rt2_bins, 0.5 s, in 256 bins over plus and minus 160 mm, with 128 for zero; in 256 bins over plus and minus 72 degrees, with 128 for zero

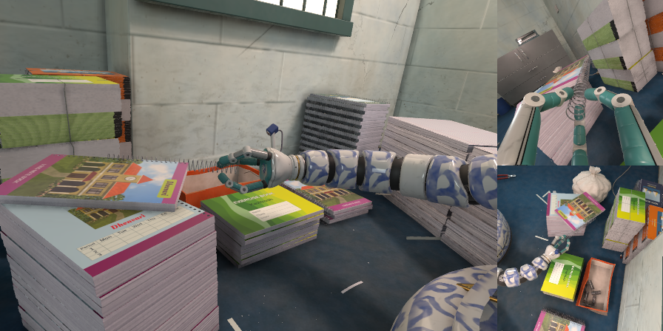R 681 106 242, 41 91 0, 46 -20 -86, 22, tips 0 -20 146, 14 8 145, -18 9 146. Camera 140 490 480, 73 -61 -33, -61 -78 9

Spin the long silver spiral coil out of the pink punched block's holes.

0 152 130 128 128 129 124 243 128 128 128 128 128 128 128 128 128
